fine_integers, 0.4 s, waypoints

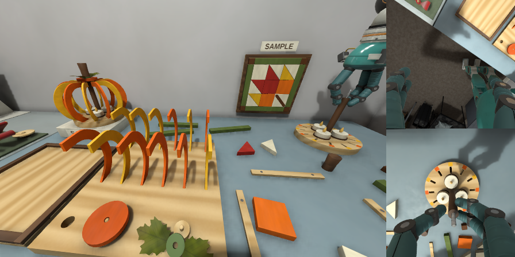R 343 -616 122, 0 0 -100, -46 -89 0, 14, tips 0 -16 145, 12 15 146, -12 15 146. L 299 371 317, 1 0 -100, 0 -100 0, 126, tips 0 75 145, 12 -74 147, -12 -74 147. Base. Head -25 29. Camera 190 -39 234, 79 -37 -48, -43 -90 0
34338,-61593,12203,-30495,7515,-11,1367,0,-1572,14484,1152,1530,14636,-1151,1479,14565,29896,37070,31651,31400,41,80,12610,0,7514,14545,1151,-7402,14656,-1152,-7403,14656,0,0,0,-4408,4989

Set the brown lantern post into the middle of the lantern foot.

34177,-61524,12192,-31192,-3476,126,1376,0,-1586,14482,1152,1496,14634,-1152,1429,14516,29940,37077,31629,31400,41,69,12610,0,7514,14544,1151,-7402,14656,-1152,-7403,14656,12,15,0,-4412,4989
